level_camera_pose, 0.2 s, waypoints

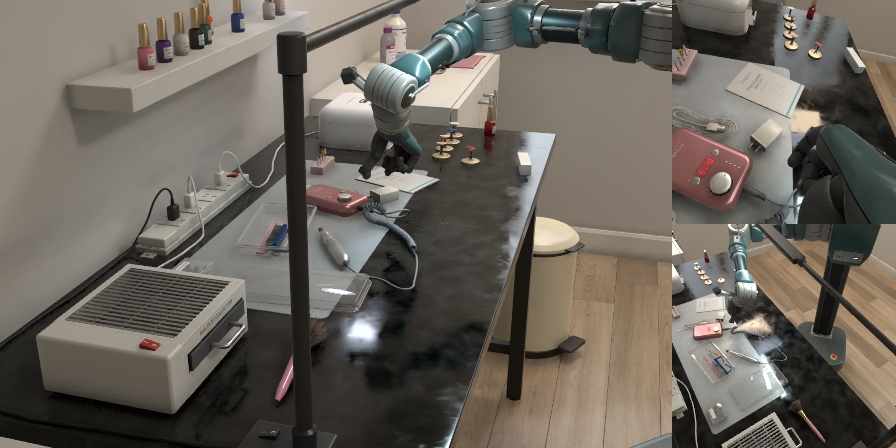R 70 540 1555, -37 93 8, 61 17 77, 36, tips 15 12 112, 15 82 113, 6 43 74, -10 40 66, -21 39 60. Camera 628, -1 38 93, 100 1 0
R517635639463593508561517577036t500500500i500500500m500500500r500500500l500500500

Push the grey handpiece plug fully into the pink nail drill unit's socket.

done
